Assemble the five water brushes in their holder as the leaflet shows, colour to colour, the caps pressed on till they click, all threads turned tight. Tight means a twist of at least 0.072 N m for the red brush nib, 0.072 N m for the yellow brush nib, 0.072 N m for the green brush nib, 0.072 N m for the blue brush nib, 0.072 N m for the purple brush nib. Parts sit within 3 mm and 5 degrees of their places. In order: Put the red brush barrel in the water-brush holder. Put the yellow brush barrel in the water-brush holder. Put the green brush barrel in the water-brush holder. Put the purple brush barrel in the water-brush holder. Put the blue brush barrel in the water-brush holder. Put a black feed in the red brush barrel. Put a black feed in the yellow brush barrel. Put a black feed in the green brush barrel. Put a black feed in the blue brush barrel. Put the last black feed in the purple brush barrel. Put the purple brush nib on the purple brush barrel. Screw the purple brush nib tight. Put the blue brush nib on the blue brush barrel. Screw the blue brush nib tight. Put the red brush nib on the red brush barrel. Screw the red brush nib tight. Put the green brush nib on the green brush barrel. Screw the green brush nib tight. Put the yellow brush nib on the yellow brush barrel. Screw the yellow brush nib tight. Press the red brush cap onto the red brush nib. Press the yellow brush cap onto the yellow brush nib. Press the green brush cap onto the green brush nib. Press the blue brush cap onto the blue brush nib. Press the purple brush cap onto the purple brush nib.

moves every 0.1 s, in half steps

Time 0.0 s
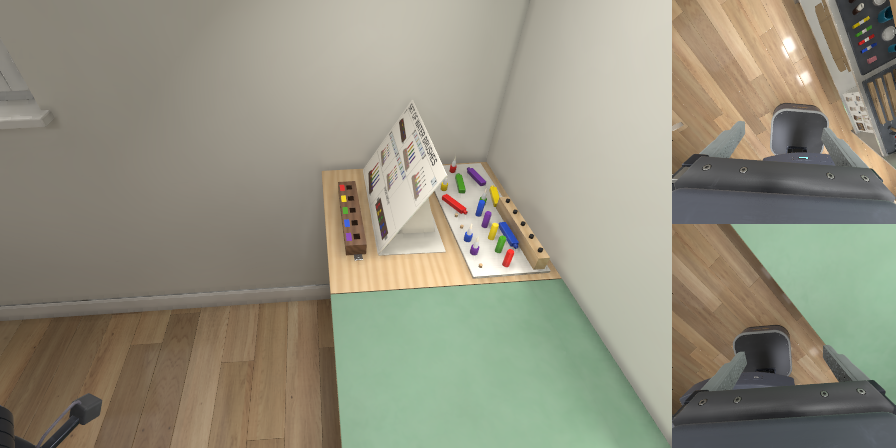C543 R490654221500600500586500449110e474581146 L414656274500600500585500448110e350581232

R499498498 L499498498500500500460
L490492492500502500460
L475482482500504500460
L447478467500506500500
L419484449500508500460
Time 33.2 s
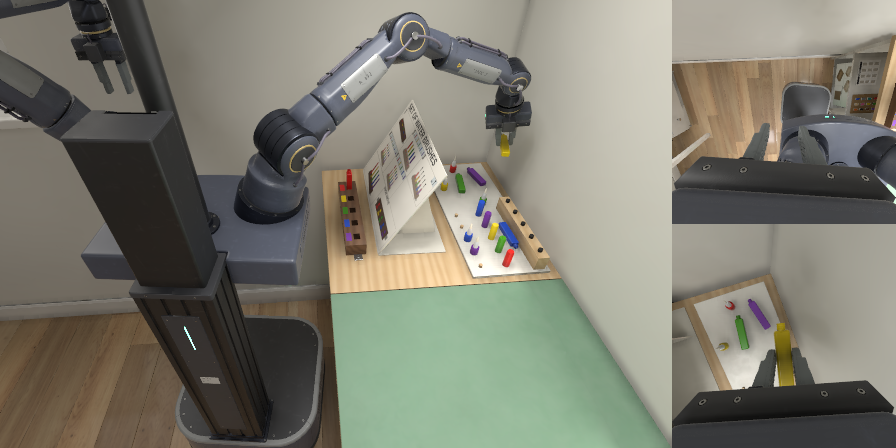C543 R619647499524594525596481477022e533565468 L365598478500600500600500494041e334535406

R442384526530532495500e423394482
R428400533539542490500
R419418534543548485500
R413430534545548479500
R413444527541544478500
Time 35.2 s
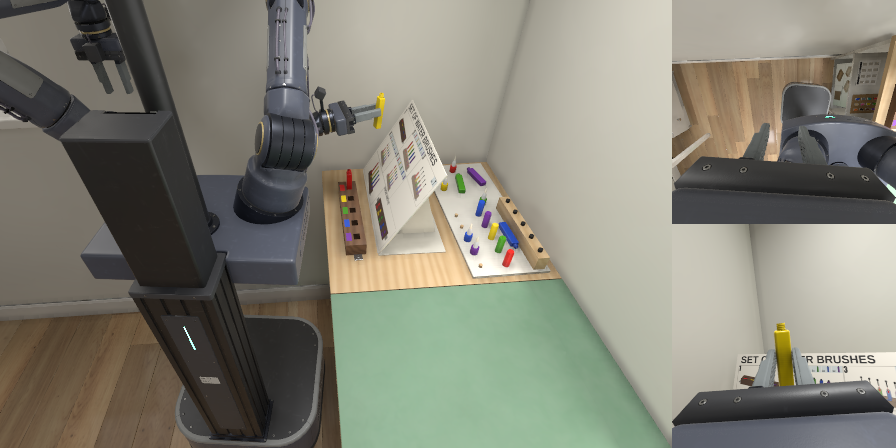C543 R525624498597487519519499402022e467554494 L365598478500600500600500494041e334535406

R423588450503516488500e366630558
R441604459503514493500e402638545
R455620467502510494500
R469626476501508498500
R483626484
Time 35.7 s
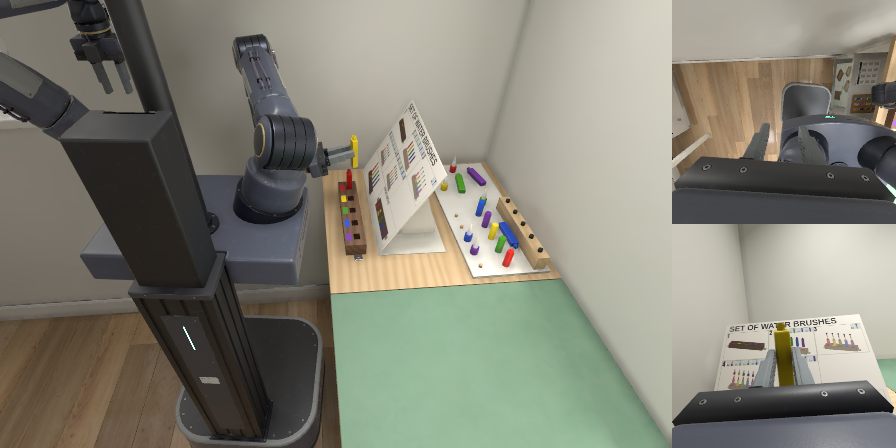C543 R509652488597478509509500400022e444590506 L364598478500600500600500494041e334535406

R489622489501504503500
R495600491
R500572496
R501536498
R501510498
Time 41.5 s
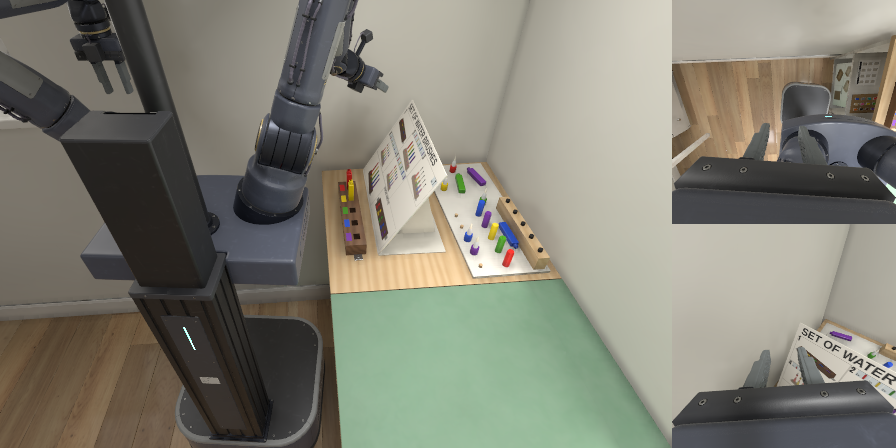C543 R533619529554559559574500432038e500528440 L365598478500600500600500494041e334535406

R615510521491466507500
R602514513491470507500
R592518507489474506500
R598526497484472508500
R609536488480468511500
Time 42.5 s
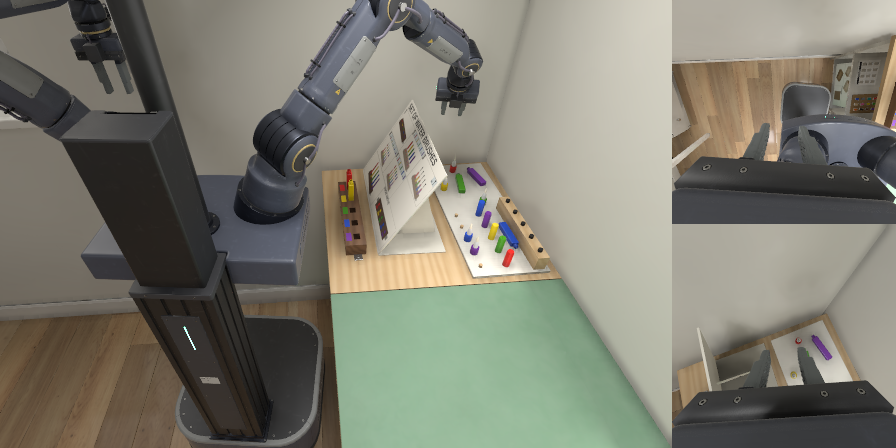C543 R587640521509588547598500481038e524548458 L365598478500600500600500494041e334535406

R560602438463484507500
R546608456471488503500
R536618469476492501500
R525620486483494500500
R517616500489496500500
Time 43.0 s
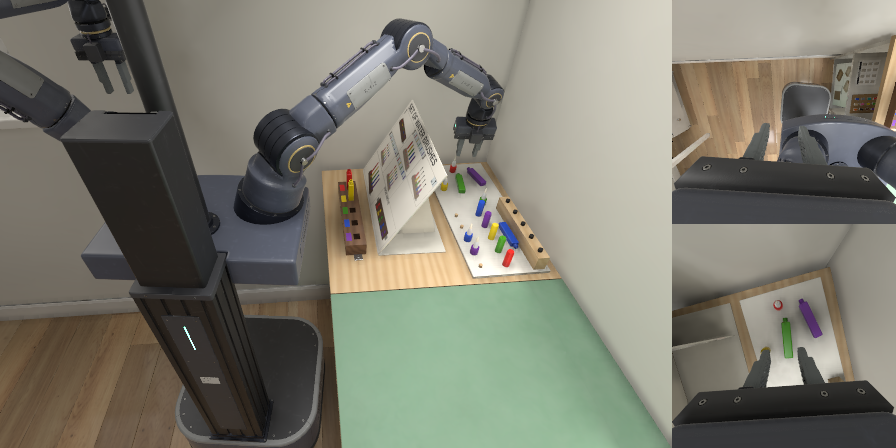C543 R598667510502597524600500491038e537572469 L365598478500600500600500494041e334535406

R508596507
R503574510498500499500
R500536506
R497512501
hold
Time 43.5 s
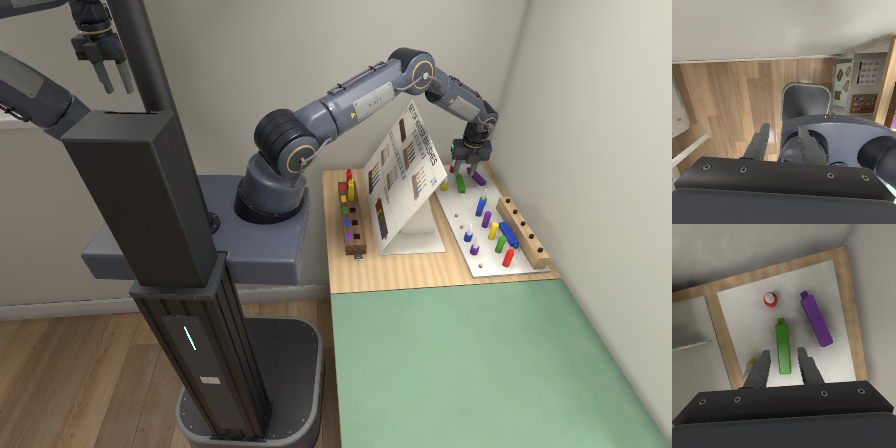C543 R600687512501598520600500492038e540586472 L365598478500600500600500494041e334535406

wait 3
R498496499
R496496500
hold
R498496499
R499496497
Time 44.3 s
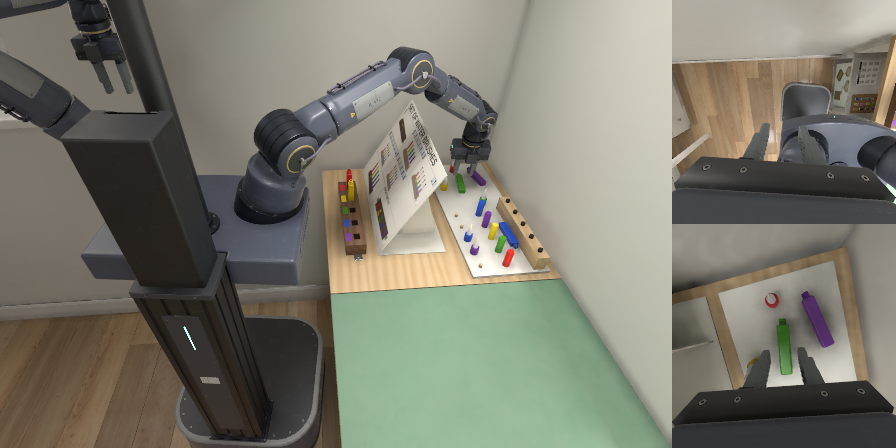C543 R600687512501598521600500492038e540586472 L365598478500600500600500494041e334535406

hold
R498502499
R498516504
R500528506
R500536506
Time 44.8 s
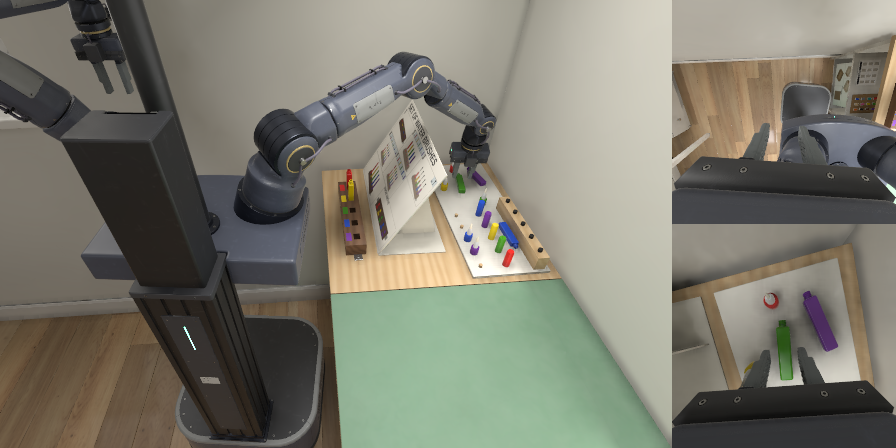C543 R600691513501598520600500492038e541589472 L365598478500600500600500494041e334535406

R500534506
R500530504
R498520504501500498477
R497512501
hold
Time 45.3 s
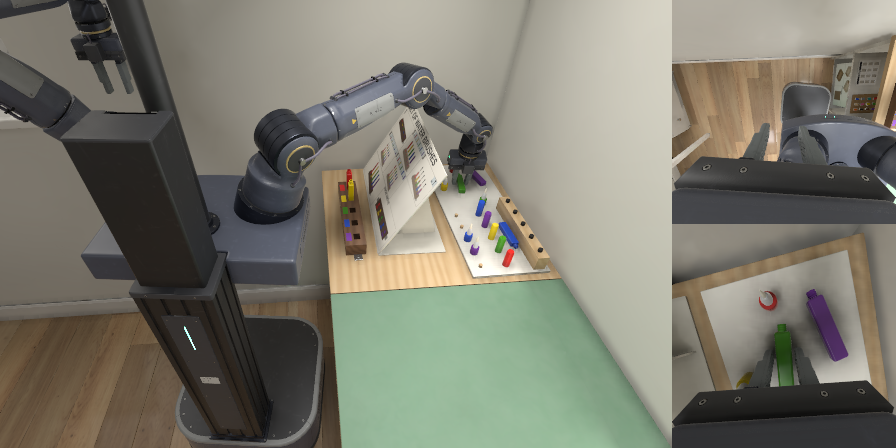C543 R600698515502598521600500492023e541595473 L365598478500600500600500494041e334535406

hold
hold
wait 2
R498474499502502501490
R498448499504504500500
R497414501512512498500
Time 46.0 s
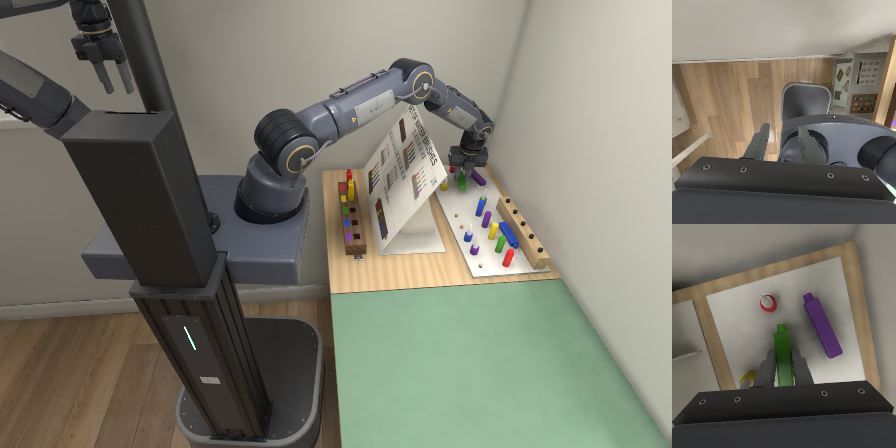C543 R600692515502598522600500491021e541591473 L365598478500600500600500494041e334535406

R497392503520518497500
R496374505526524495500
R497366503528528494500e467386459
R496364505529530492500
R498360504530532490500
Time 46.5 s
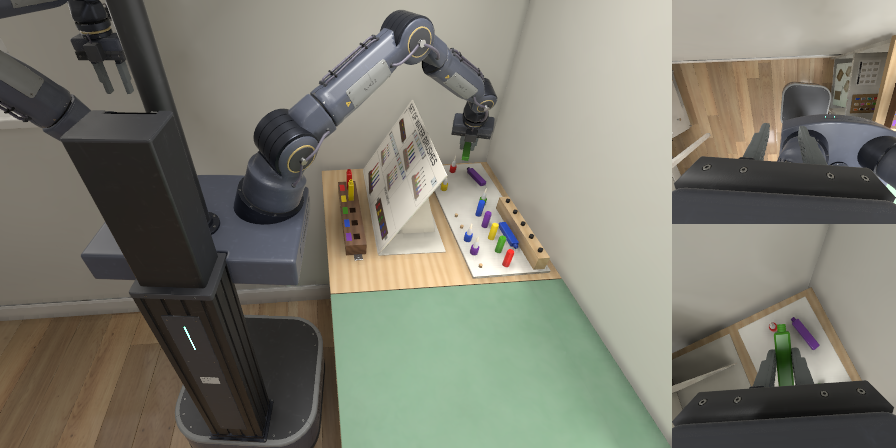C543 R600661516514590542595499468021e534562463 L365598478500600500600500494041e334535406

R493364501531532487500
R487362501533536483500
R474364500534544479500
R465370497533548477500
R454396492529548475500
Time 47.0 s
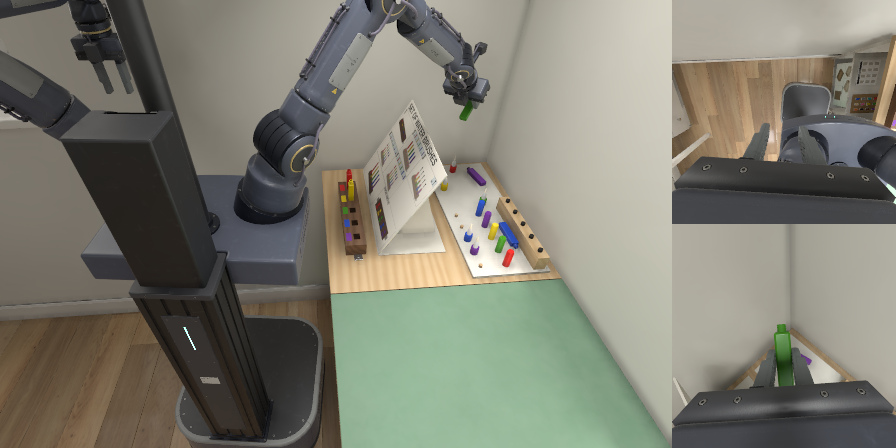C543 R596628517542572555580499440021e517538447 L365598478500600500600500494041e334535406

R446418489526548474500
R441438487522548472500
R438456483517548474500
R433474479512546475500
R427484479511546474500
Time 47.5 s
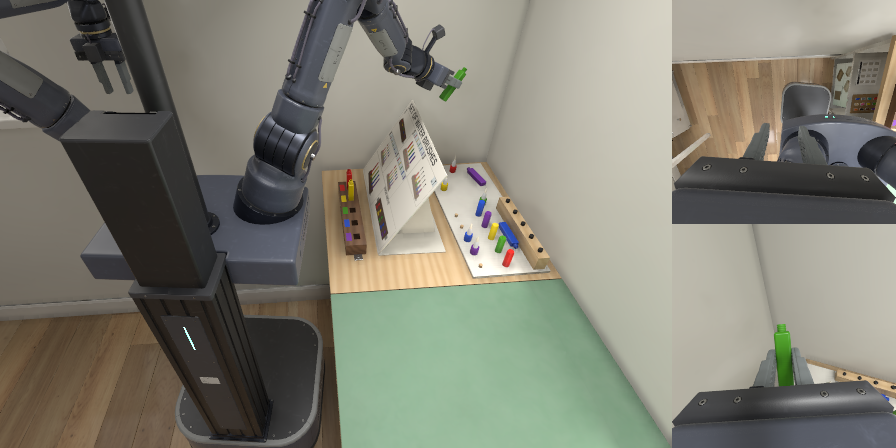C543 R579610513580546538543500410021e504530441 L365598478500600500600500494041e334535406

R420496478509546473500
R409506478507550473500
R396518475503552471500
R385530471502554468500
R384538468499552470500
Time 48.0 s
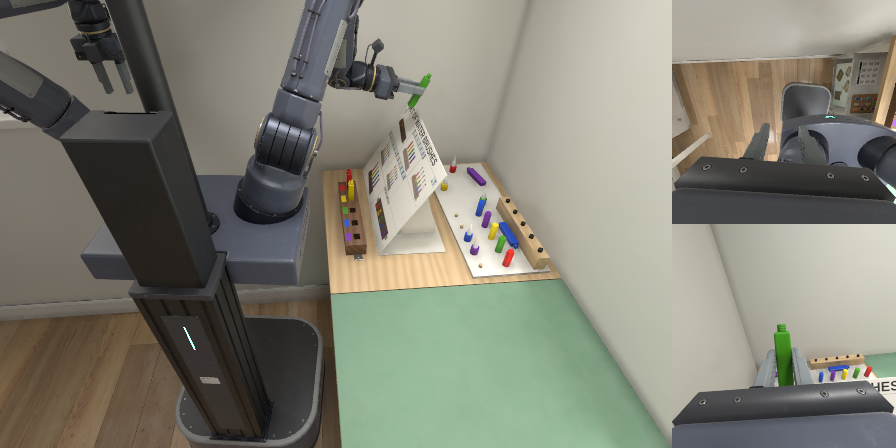C543 R554613506598521499499500400021e500535463 L365598478500600500600500494041e334535406

R382546465497548471500
R387556461493540474500e421580630
R390568458491532475500e387584620
R400576453493524475500e367592604
R412584451494514478500e365602583
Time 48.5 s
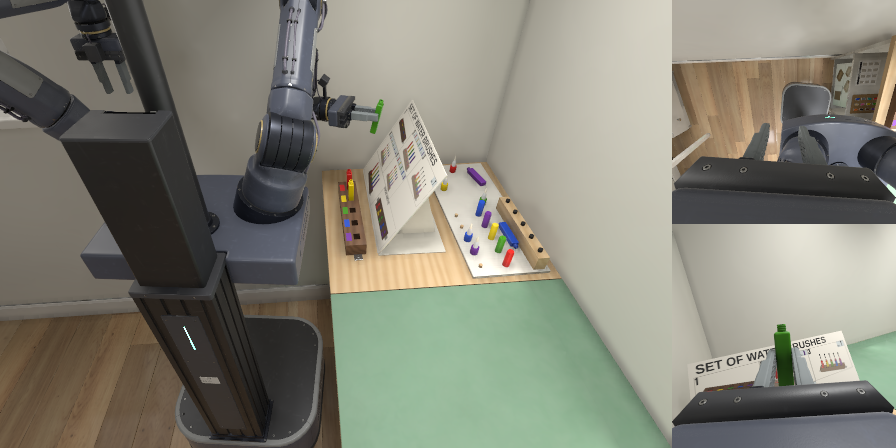C543 R525628495594496467467499406021e476555495 L364598478500600500600500494041e334535406

R429596447494498483500e386614568
R448602447497486486500e415622554
R466610441497474490500
R478612442499464493500
R486612445500460496500
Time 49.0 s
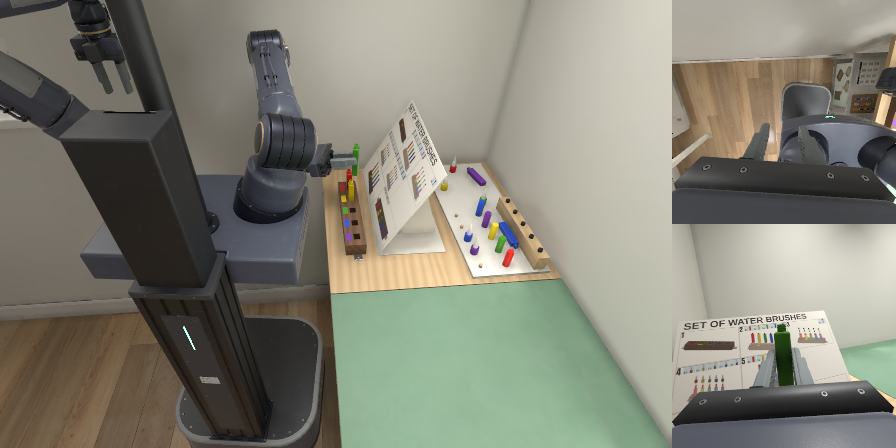C543 R512654481597482483483500401021e451589508 L364598478500600500600500494041e334535406

R488606450500460496500
R492584460499470497500
R496562472500480500500
R500534485502490501500
hold
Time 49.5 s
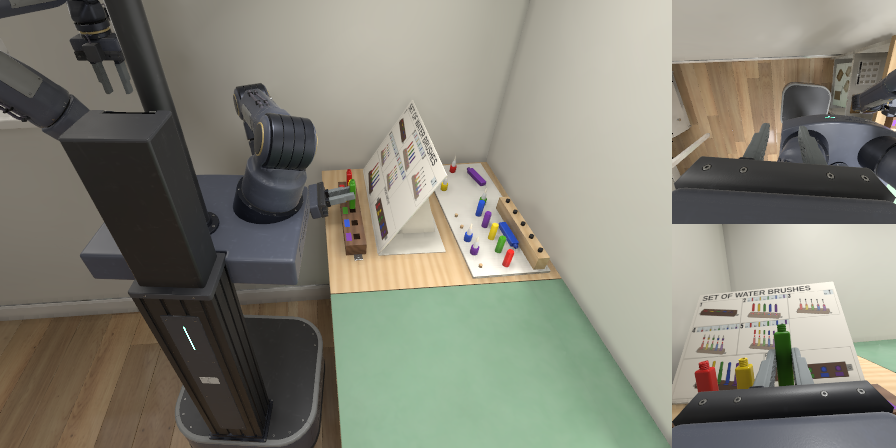C543 R509674472597479507507500400021e439619505 L364598478500600500600500494041e334535406

hold
hold
hold
hold
R503502499
hold
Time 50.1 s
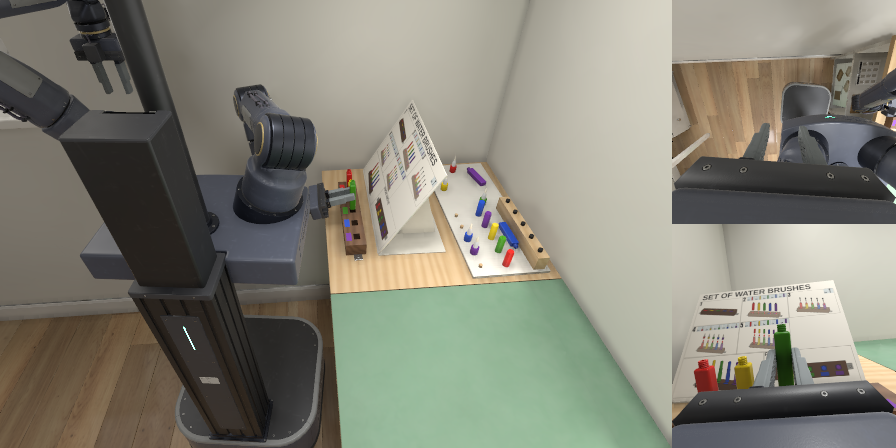C543 R510675473598479507507500400021e439619505 L364598478500600500600500494041e334535406

hold
hold
R500508500499500502500
R502516501
R502520501
R501520498
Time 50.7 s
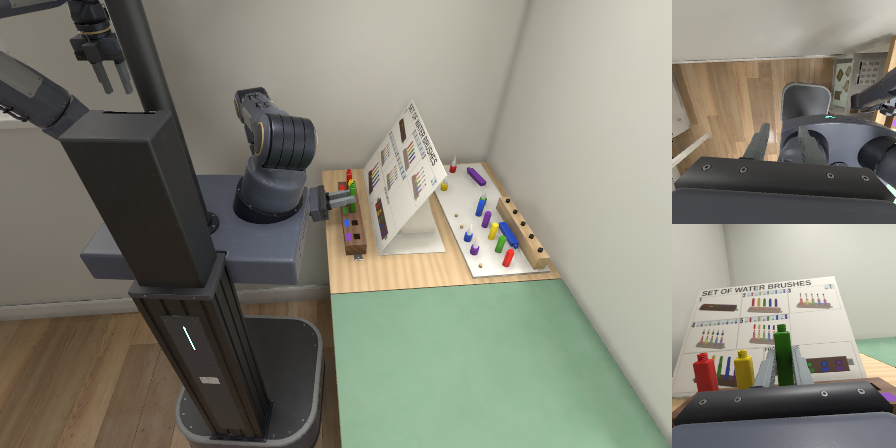C543 R510677473598480507507500400021e439622505 L364598478500600500600500494041e334535406

R501526498
R501530498
R501528498
R501526498
R501516498499500502500
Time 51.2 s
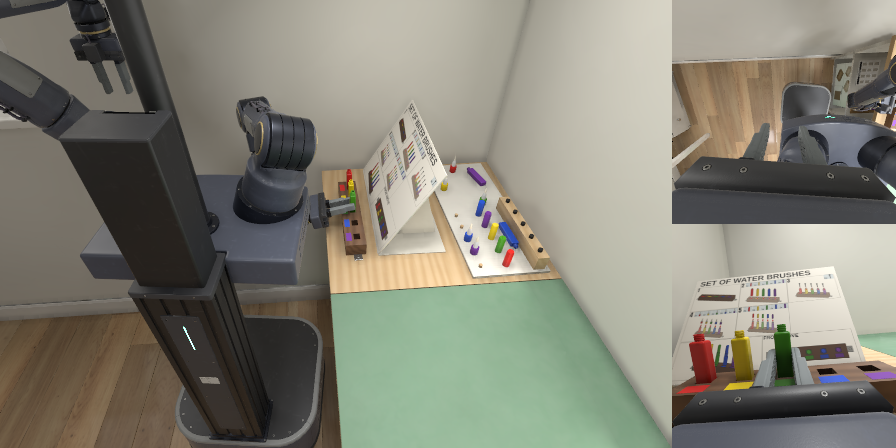C543 R510685473598480507507500400021e439628503 L364598478500600500600500494041e334535406

hold
hold
R501504498499500502513
hold
hold
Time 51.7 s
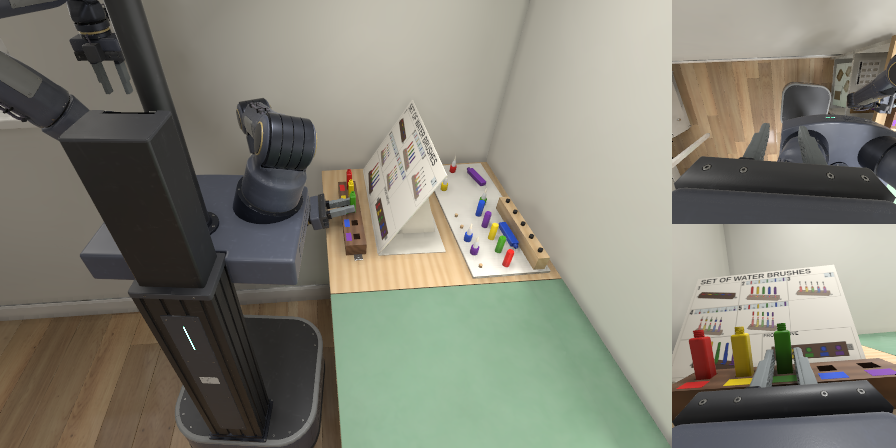C543 R510685473598480507507499400033e439628503 L364599478500600500600500494041e334535406

hold
R498500499
R482502497
R465506497
R451508498
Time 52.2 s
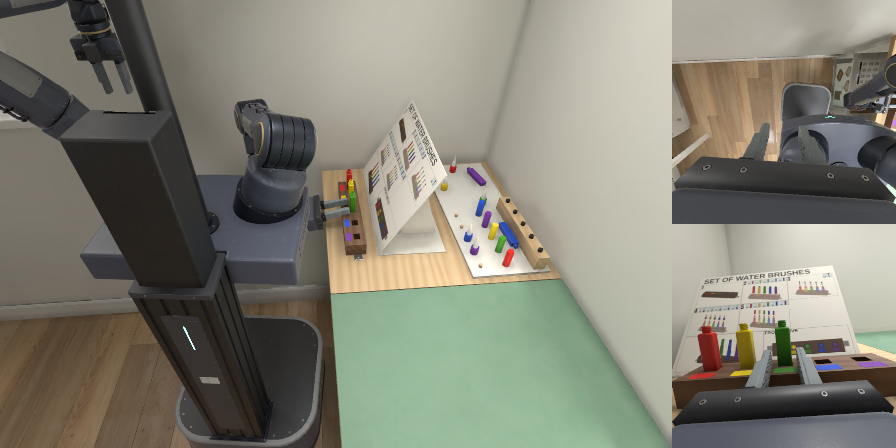C543 R504686473598480508507499400034e438628502 L364598478500600500600500494041e334535406

R447504498502500501506
R449488509500502504500
R458468524500502511500
R480442544500504517500
R503422555500504522500
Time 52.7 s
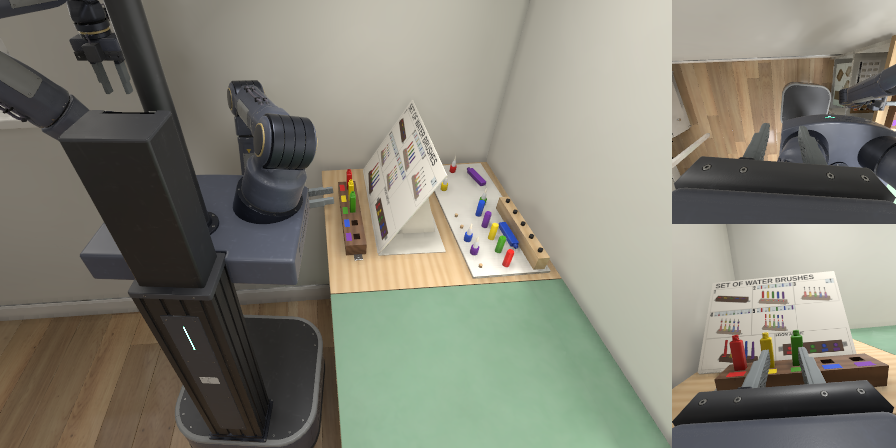C543 R494678479599490505505500400040e435615504 L364599478500600500600500494041e334535406

R525412562499504523500
R536404564499504523500
R544406561499504523500
R549408561499502523500
R553412560499500523500
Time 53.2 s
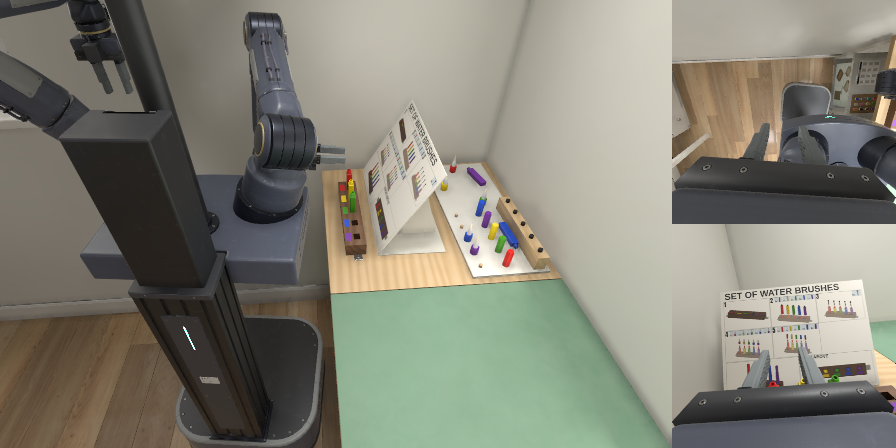C543 R505654497599512502503499400040e453573504 L364599478500600500600500494041e334535406

R557412562499496523500
R562416560501492524500
R569420558501490524500
R578424558499486523500
R585432556497480523500
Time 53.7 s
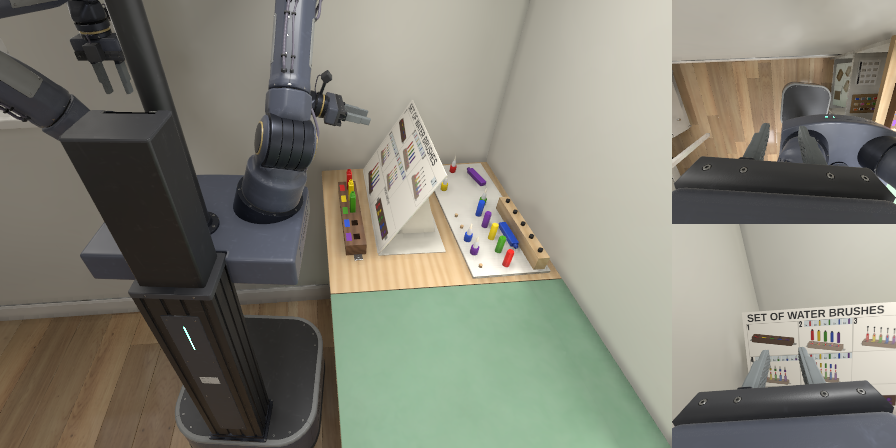C543 R523633513593534511511499401040e478542483 L364598478500600500600500494041e334535406

R594442551497474523500
R602452546495468522500
R607466539495460522500
R613478535494454521500
R613490524492454520500
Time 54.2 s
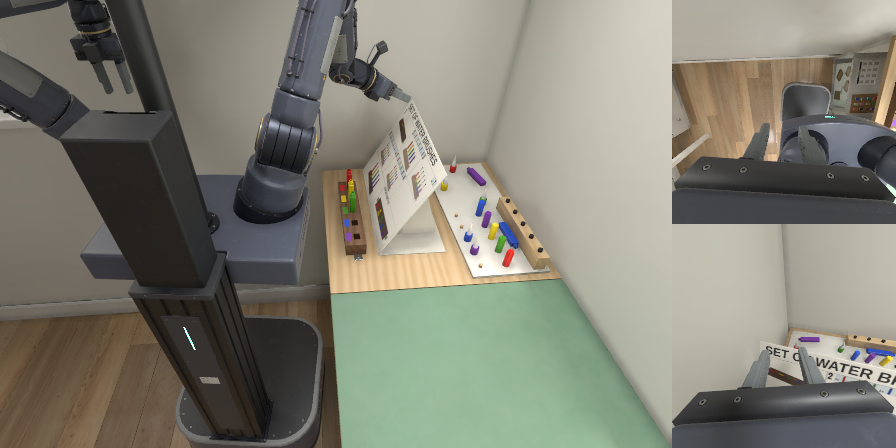C543 R551624524577553537544499410040e498531457 L365598478500600500600500494041e334535406

R609498514491454518500
R602504503489456517500
R600512493486458518500
R595518484485462520500
R597522473482462518500e536528529
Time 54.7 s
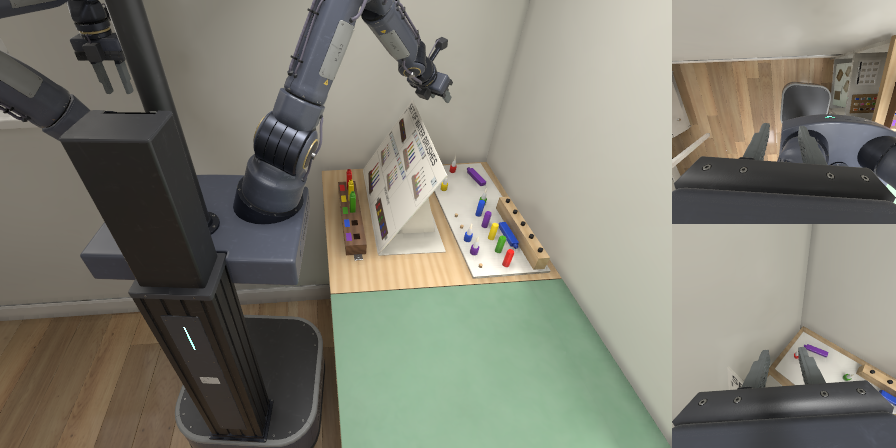C543 R578626523549569553574500433040e506533451 L365598478500600500600500494041e334535406

R596530461480462518500
R594536450477464519500
R591544435474466517500
R588546428472468517500
R581542429472470515500
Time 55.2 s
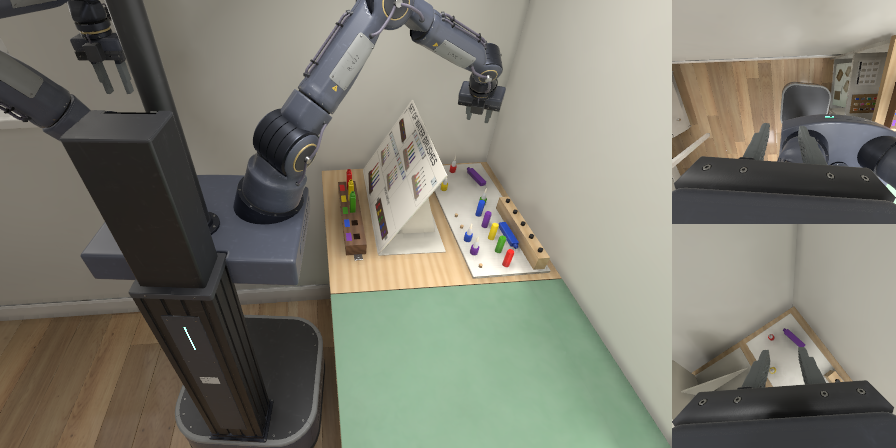C543 R603637508521587546591500459040e522547460 L365598478500600500600500494041e334535406

R573534432474474511500
R554518446480480507500
R535502462487486506500
R516492483495494502500
R502494494
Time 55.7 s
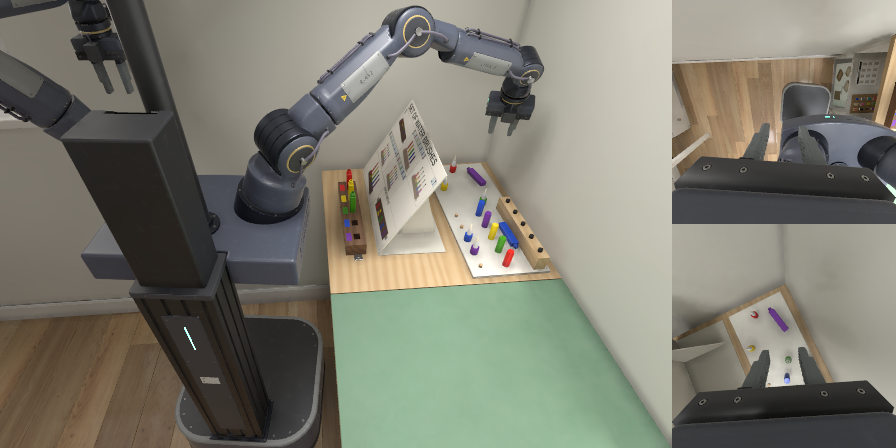C543 R614641497510593536596501472040e535562462 L365598478500600500600500494041e334535406

hold
hold
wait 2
R497496501
hold
R496496500
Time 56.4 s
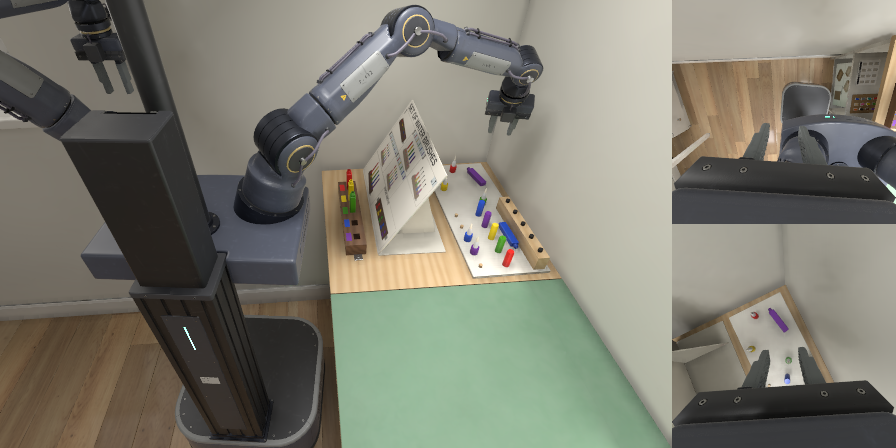C543 R614640498510593536596500472040e535562462 L365598478500600500600500494041e334535406

hold
hold
hold
B504501501
B516502504
B531503508
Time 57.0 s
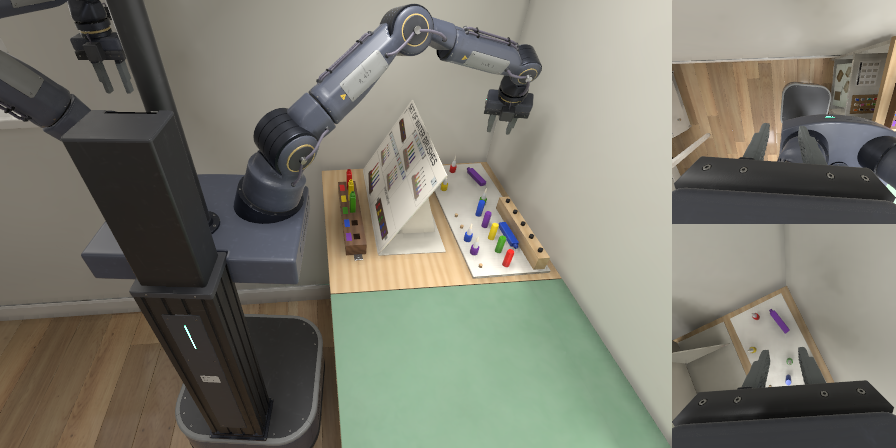C543 R613640500510593536596501472040e534562465 L364598479500600501600500495041e333535408

B545504512
B553504514
B555505514
B549505513
B538504510
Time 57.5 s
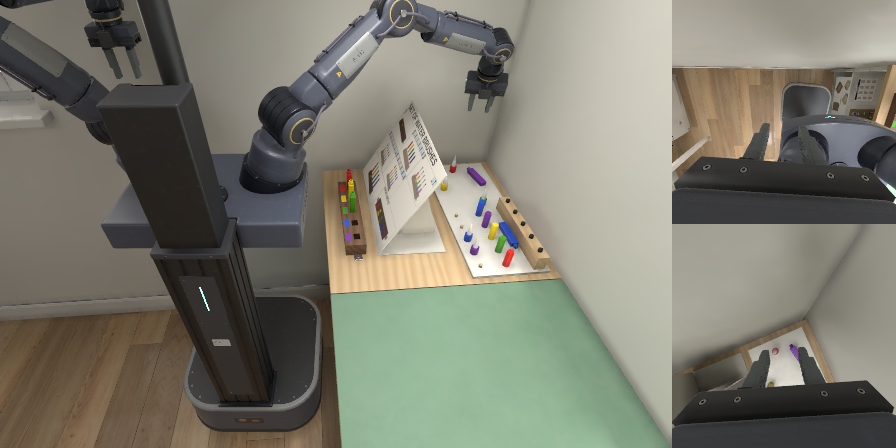C543 R608641537508593536597500477040e530562496 L360599504500600500600500499041e333535430

B522502506
hold
hold
hold
hold
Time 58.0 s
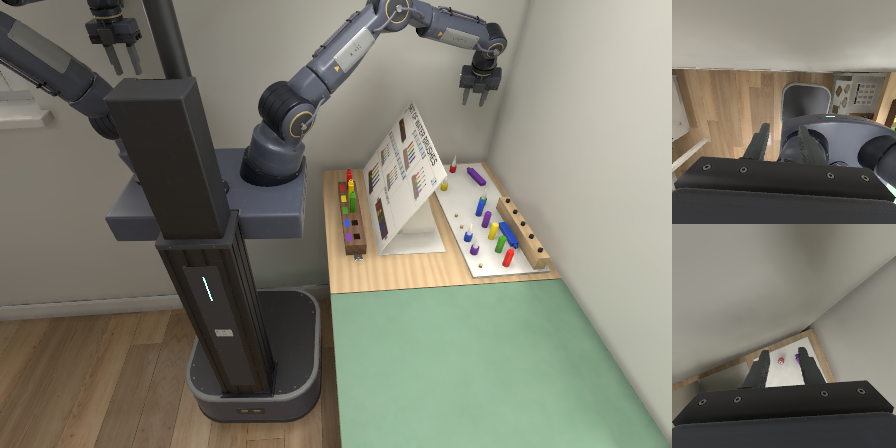C543 R606640543508593537597500477040e529562502 L359598507500600500600500500041e332536434

hold
hold
hold
hold
R498506490495498497500
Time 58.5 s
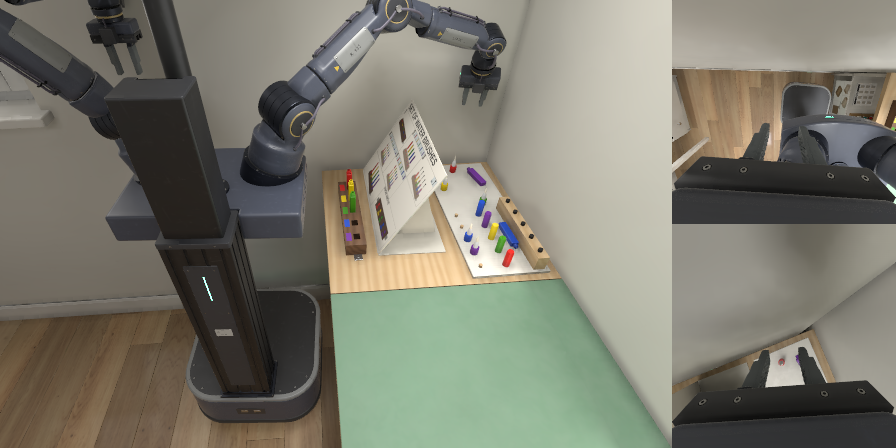C543 R606640544508593536597500478040e529562503 L359598508500600500600500500041e332535435

R495522482489494495500
R495556469481484493500
R499588455473476492500
R508610446465464490500
R515614445461456488500
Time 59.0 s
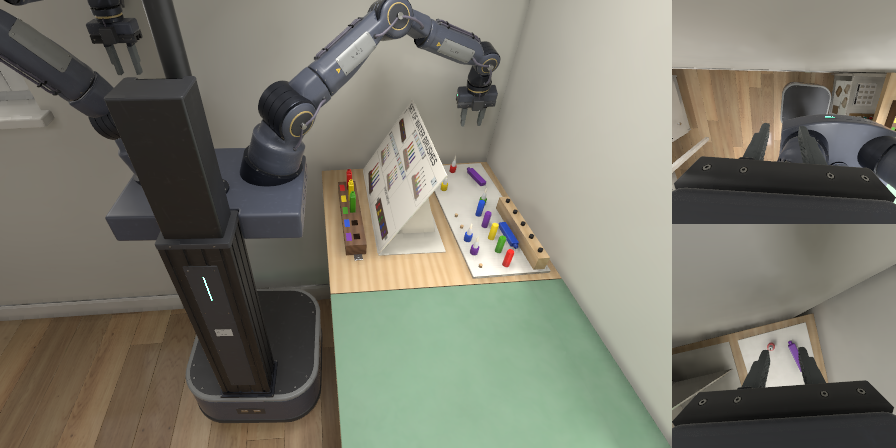C543 R606658535509598519600491496040e531569507 L359598508500600500600500500041e332535435

R519618451454456485500
R521610466452466479500
R518590482461480479500
R513562491474490481500e485562546
R507532495
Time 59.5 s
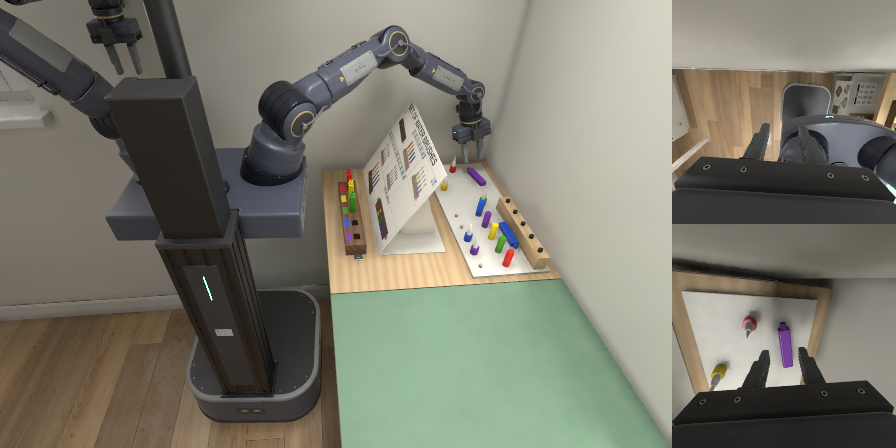C543 R612684527523597487594481527040e532589518 L359598509500600500600500500041e332535435

hold
hold
hold
R502510496499500497500
R504524495
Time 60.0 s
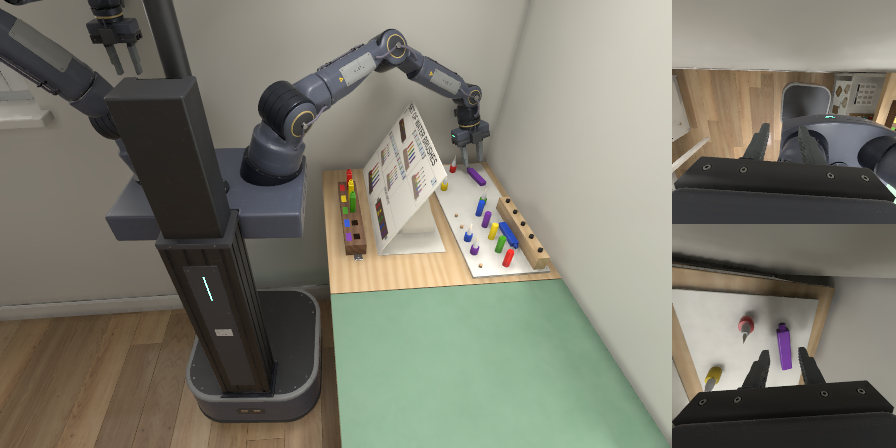C543 R612686527525596486594480528040e532591519 L359598508500600500600500500041e332535435

R508534493
R508534493
R508532493
R505524494500500500475
R502512496
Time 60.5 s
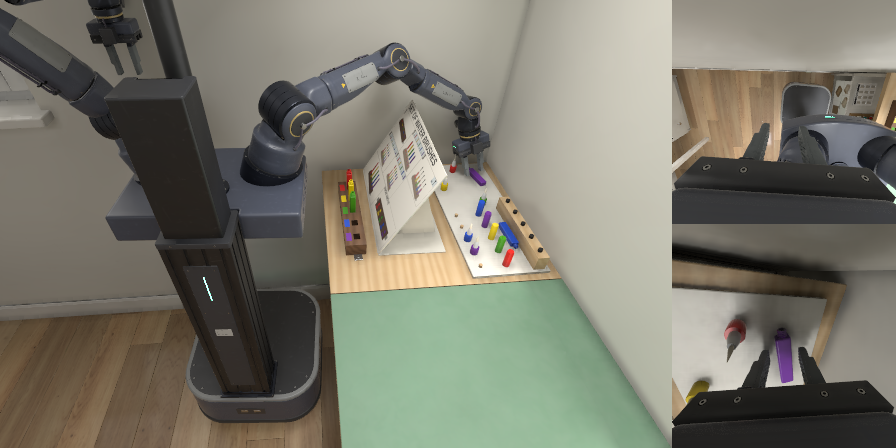C543 R615695526525596486594479528040e534599517 L359598508500600500600500500041e332535435

R498506499
hold
R499498497
hold
hold
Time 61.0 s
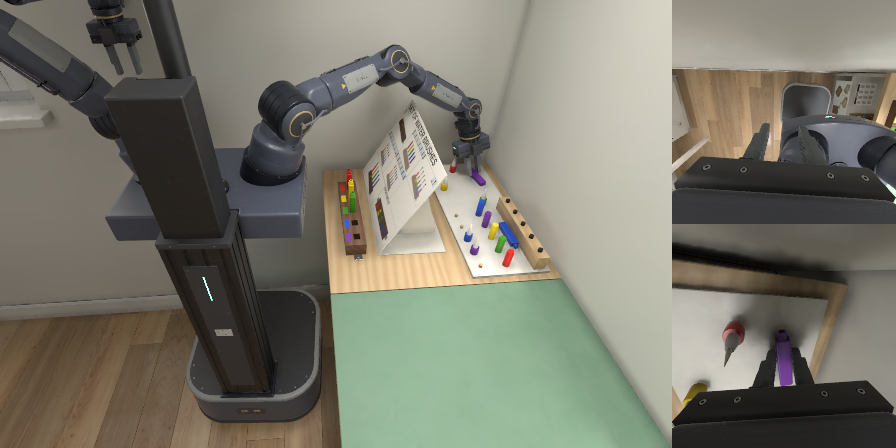C543 R615696526526596486594479528022e534600517 L359598508500600500600500500041e332535435

hold
hold
R497480496500500500490
R495456496501502503500
R490424489502502505500
R478404476503504508500
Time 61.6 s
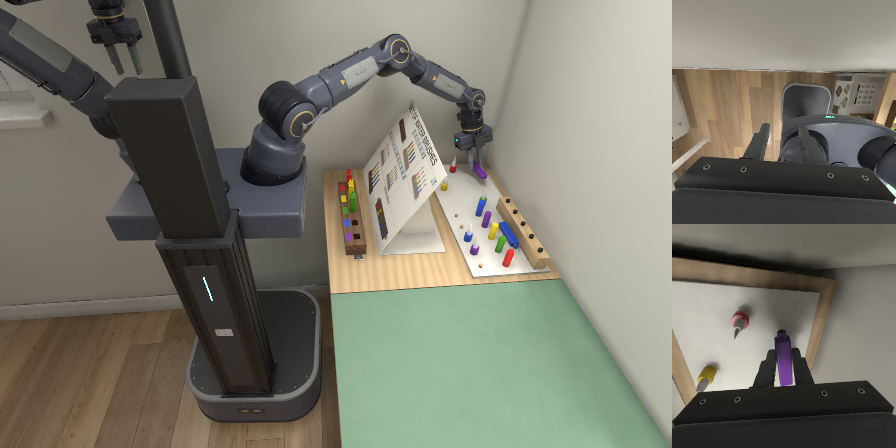C543 R613685524523596486594481527022e534593517 L359598509500600500600500500041e332535435

R470388466505506509500
R459388460504508511500e472400484
R449386462502512510500
R437392465498516508500
R424398468496518509500
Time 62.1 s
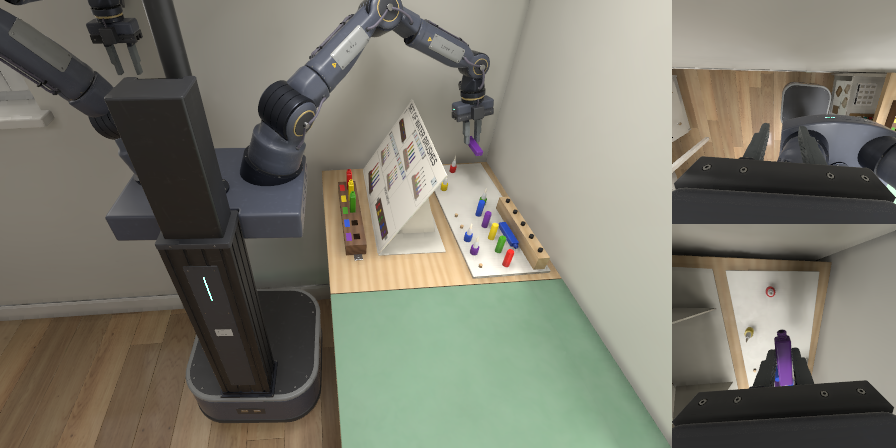C543 R601657515514598486598488516021e525565512 L359598508500600500600500501041e332535435

R414410472496516509500
R408440478499502511500
R410472484505486513500
R423492490508476515500
R444500496509474513500
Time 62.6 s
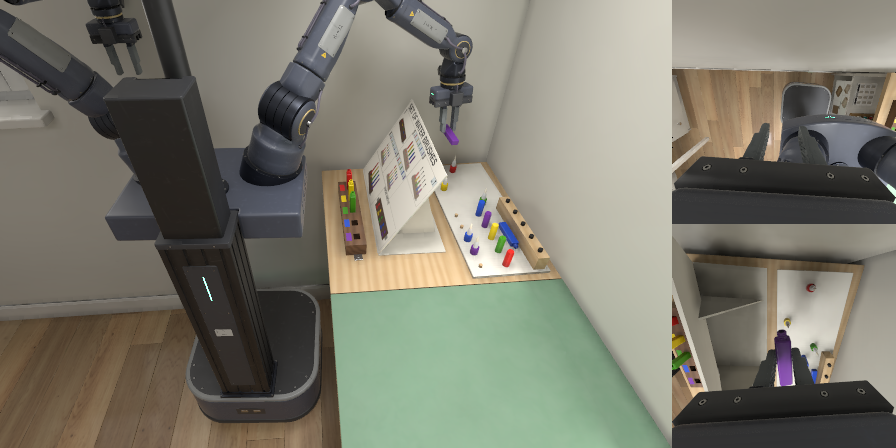C543 R579646511504599490597498524021e513546504 L359598508500600500600500500041e332535435

R468502498505482509500
hold
hold
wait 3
R499498497
R500500496
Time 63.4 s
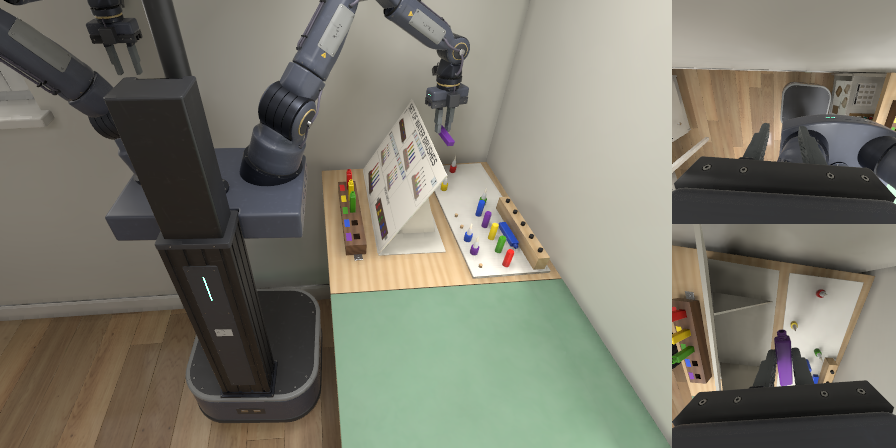C543 R577647511502600491596500529021e512544502 L359598508500600500600500500041e332535435

hold
hold
hold
B497500500
B489499498
B478498496
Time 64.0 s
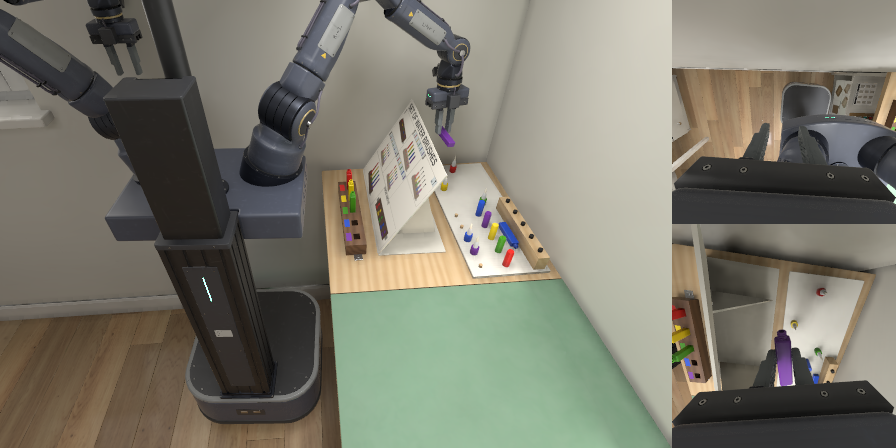C543 R577647509502600491596500528021e513544500 L359599508500600500600500500041e332535433

B466496494
B455495492
B446495491
B440495490
B435494489
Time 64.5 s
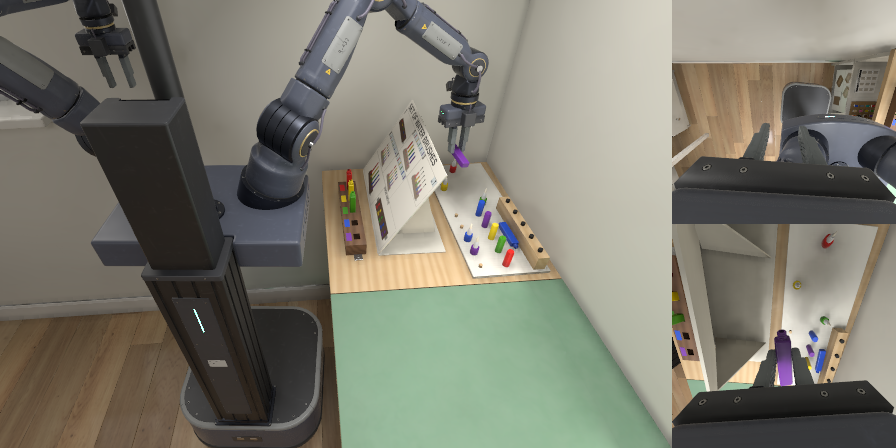C543 R581647479502600491597500525021e516544473 L363598484500600500600500497041e334535411

B434494488
B434494488
B436494489
B440494490
B447495491
